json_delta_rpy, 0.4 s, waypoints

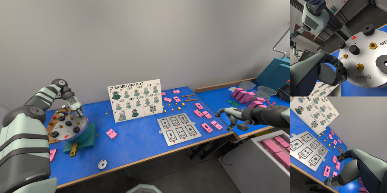R 443 -364 1077, 0 -1 -100, 98 17 0, 65, tips 13 1 105, 20 78 106, 6 78 106, -8 34 56. L 478 450 1006, 0 -1 -100, 59 81 -1, 25, tips 10 -22 104, 21 -57 105, 5 -61 105, -9 -36 47. Base. Camera 138 6 1500, 74 6 -67, 8 -100 0

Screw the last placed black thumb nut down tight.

{"right": {"position": {"x": -0.3, "y": 0.5, "z": 0.2}, "thumb": {"thumb_x": 0.1, "thumb_y": -0.1, "thumb_z": -0.1}, "index": {"index_x": 0.0, "index_y": 0.2, "index_z": 0.0}, "middle": {"middle_x": 0.0, "middle_y": 0.2, "middle_z": 0.0}, "ring": {"ring_x": 0.2, "ring_y": -0.2, "ring_z": -0.7}}, "left": {"position": {"x": -0.1, "y": -0.3, "z": 0.1}, "rotation": {"roll": 0.3, "pitch": 0.1, "yaw": 0.4}, "grip": 0.41, "thumb": {"thumb_x": 0.2, "thumb_y": 6.4, "thumb_z": 0.0}, "index": {"index_x": -0.1, "index_y": -5.4, "index_z": 0.2}, "middle": {"middle_x": 0.0, "middle_y": -6.3, "middle_z": 0.1}, "ring": {"ring_x": 0.0, "ring_y": 0.4, "ring_z": 0.2}}}
